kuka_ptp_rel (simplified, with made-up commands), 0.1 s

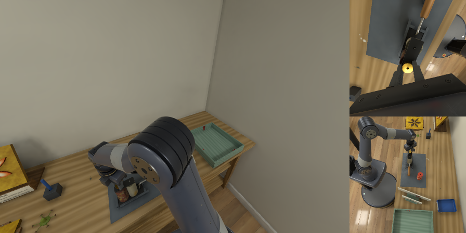R joints -47 31 86 0 62 -97, 367 327 957, 0 0 -100, -60 -80 0, 26. Torso joints 483. Base. Camera 27 134 1529, 82 -20 -55, -23 -97 0

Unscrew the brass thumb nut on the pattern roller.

PTP_REL {A1 0.00, A2 0.00, A3 -0.01, A4 0.00, A5 0.01, A6 -12.67}
GRIP(14.3)
